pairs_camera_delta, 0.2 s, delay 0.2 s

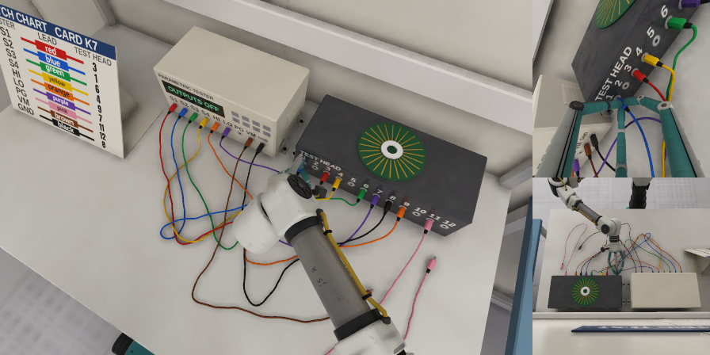R 85 -22 755, 32 -35 88, -26 86 43, 5, tips 0 -4 197, 10 6 199, -10 6 199. Base. Camera 724, 0 -45 -89

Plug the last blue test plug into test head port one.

position x=+5 y=-9 z=+5 rotation rx=+0.2 ry=+0.1 rz=+0.0 grip=+8 thumb thumb_x=+0 thumb_y=+4 thumb_z=-1 index index_x=-28 index_y=-10 index_z=-13 middle middle_x=+29 middle_y=-11 middle_z=-13 | base forward=+0 left=+0 turn_left=+0.0
